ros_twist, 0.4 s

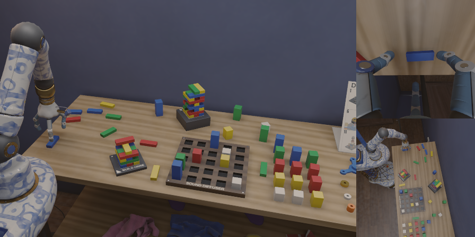R 448 95 49, 0 8 -100, -86 51 4, 99, tips 0 -58 147, 50 29 147, -50 29 147. Base. Camera -642 -711 915, 82 18 -54, 22 -98 0

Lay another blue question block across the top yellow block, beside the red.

twist: {linear: {x: -0.030, y: 0.049, z: -0.025}, angular: {x: -0.17, y: -0.01, z: 0.13}}
gripper: {position: 0.100}
thumb: {thumb_x: 0.000, thumb_y: 0.000, thumb_z: 0.000}
index: {index_x: 0.000, index_y: 0.000, index_z: 0.000}
middle: {middle_x: 0.000, middle_y: 0.000, middle_z: 0.000}
cmd_vel: {linear: {x: 0.000, y: 0.000}, angular: {z: 0.000}}
